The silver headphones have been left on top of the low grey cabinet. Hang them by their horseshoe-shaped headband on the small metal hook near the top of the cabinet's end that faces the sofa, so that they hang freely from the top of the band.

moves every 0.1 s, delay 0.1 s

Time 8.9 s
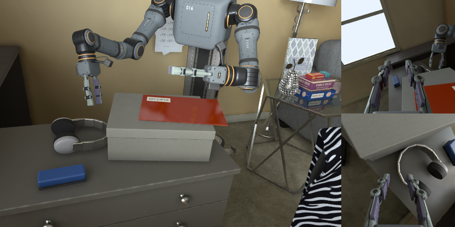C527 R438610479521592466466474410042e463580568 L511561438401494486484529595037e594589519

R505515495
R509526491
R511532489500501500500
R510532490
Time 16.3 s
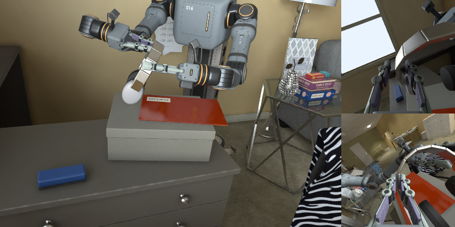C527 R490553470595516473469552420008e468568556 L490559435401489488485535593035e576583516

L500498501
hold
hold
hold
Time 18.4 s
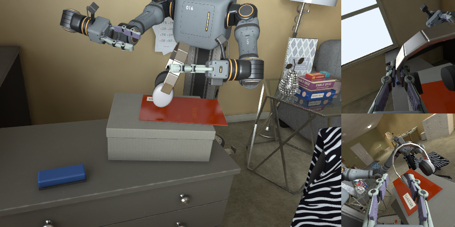C527 R473550475595516473469551420054e458562558 L513557433401505490492531595007e591582513

L561497505507502481500
R500499502 L561500507507502481500
L561505508506502481500
L560510509506501481500
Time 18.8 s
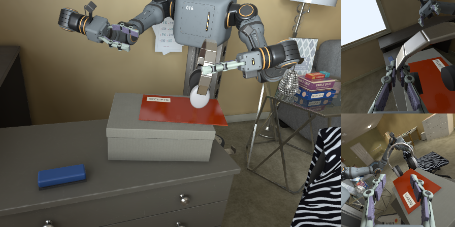C527 R471549475595516473469551420060e457561559 L536557434405530495502523597007e606575510

L558517510505500482500
L556524511504499484500
L553531512502499486500
L549536513501498488500
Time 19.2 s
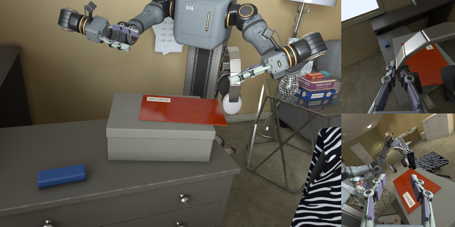C527 R471550475595516473469551420060e457560559 L558564438414550496506518598007e620570511

L545541513500497491500
L540545512500496494500
L535548512499496496500
L531550512498495498500
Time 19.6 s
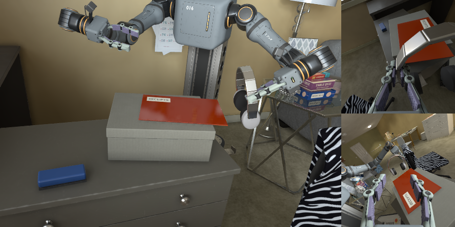C527 R472549475595516473469551420060e457560559 L575581441419559492503518598007e637568521

L527552511497494500500
L524553511496494502500
L521554511496493503500
L519555510496493504500
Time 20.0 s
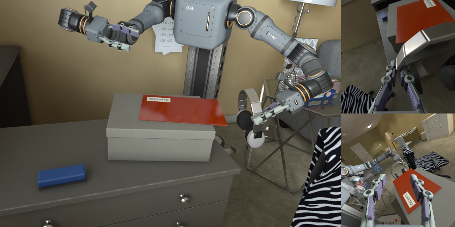C527 R472549475595516473469551420060e457560559 L584601444420557483496523597007e649563532

L516556510496493505500
L513556509496493506500
L511557509496492507500
L509557508496492507500
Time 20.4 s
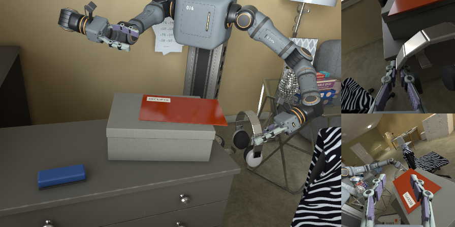C527 R472549475595516473469551420060e457560559 L590623447418549472484528595007e650569540

L507557507496493507500
L504555507497493507500
L501549506497494507500
L499538504498496505500
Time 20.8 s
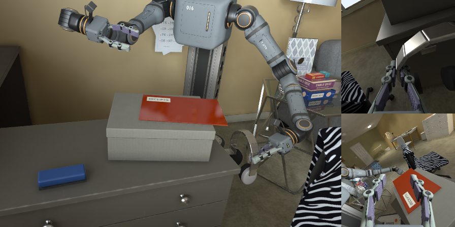C527 R472549475595516473469551420060e457560559 L593645449416539462473531591007e640584544

L498523503499498502500
L499510502
hold
hold
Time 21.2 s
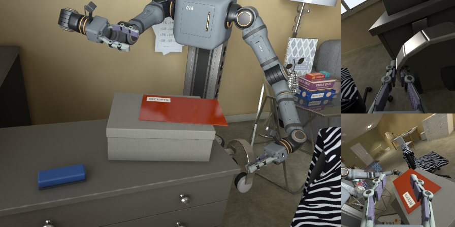C527 R471550475595516473469551420060e457560559 L593654450416535459469532590007e632591543

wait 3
L500497501501500501500
L499497501
hold
hold
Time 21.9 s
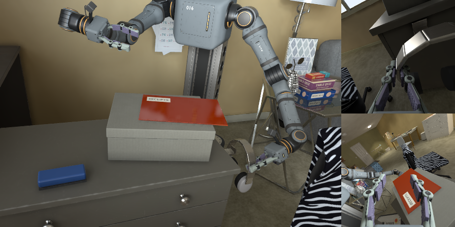C527 R472549475595516473469551420060e457560559 L593654450416535459469531590007e632590542

hold
L496498500500499500500
L492498499
L486498498500498499500
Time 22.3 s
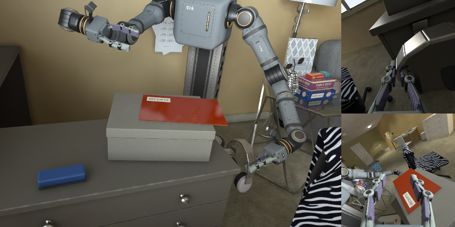C527 R472549475595516473469551420060e457560559 L592654450416535458468531590007e632591542

L482497496
L478498494501499499500
L476497492
L477498493
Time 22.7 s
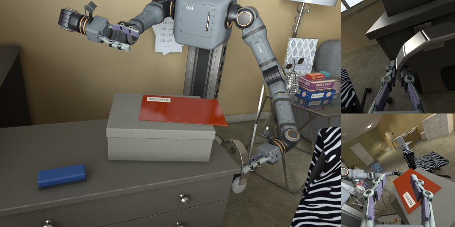C527 R472549475595516473469551420060e457560559 L585654448417536457467531589007e630592543

L480499494
L485501496
L490504498
L494507499
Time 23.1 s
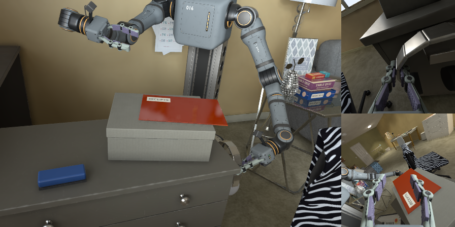C527 R472549475595516473469551420060e457560559 L578654445417536457467531589007e626594541

L497509500
L498509500
L499509501
L500508501
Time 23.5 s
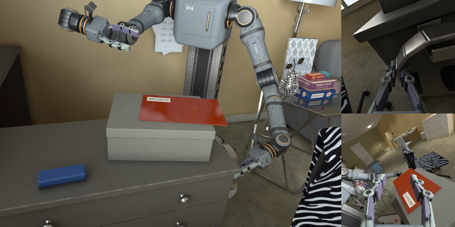C527 R472550475595516473469551420060e457560559 L577658445417536457467531589007e622595539

L500506502
hold
L500500501
L500499501
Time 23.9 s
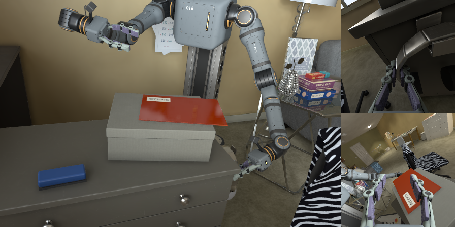C527 R471549475595516473469551420060e457560559 L576661445417536457467531589007e619595538

hold
hold
L500499501499500500518
hold
hold
